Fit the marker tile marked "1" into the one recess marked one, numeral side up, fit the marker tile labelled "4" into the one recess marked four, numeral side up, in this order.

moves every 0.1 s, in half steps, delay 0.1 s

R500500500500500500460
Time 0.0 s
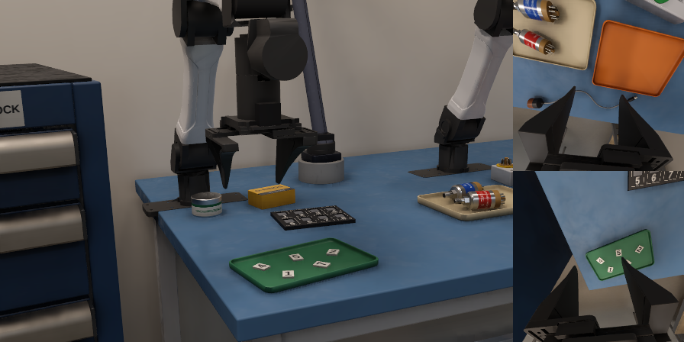C512 R496550459500600502594499534075 L635550509498600501594501534075

R505510486497504500460
R516524465492508501462
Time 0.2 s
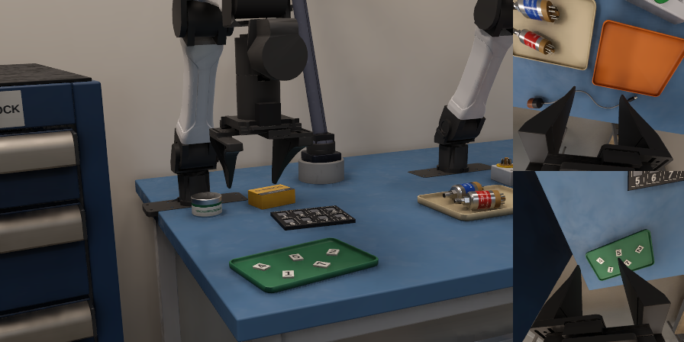C512 R496550459500600502594499534041 L635550509498600501594501534075

R530528440480516497500
R540524415462524491500
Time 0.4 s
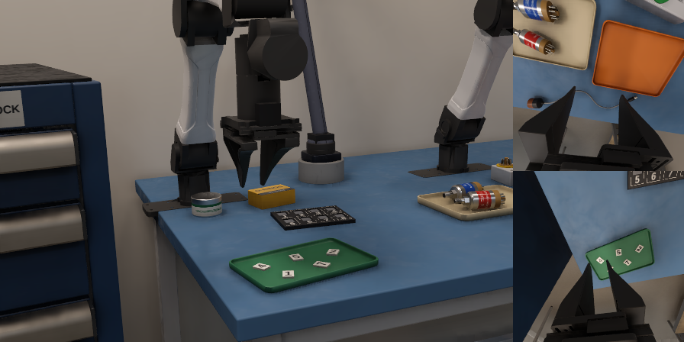C512 R497550458500600501594499533026 L635550509498600501594501534075

R544520403448530489500
R546518405442534487500
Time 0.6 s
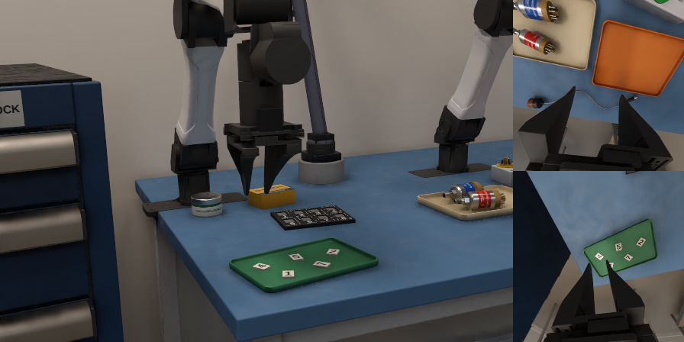C512 R499552454501600495596500528026 L635550509498600501594501534075

R540520415442534487500
R538516421444534486500
